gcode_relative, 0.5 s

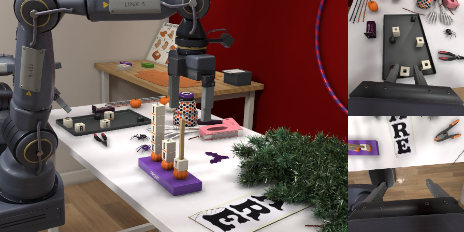R 320 -500 303, 0 0 -100, 0 -100 0, 110. L 380 408 82, 63 -11 -77, -17 -99 0, 38. Base. Camera -254 -1316 571, 53 80 -27, 84 -54 3

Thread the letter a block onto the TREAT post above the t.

T2 G91 G1 X1.6 Y-1.7 Z0.4
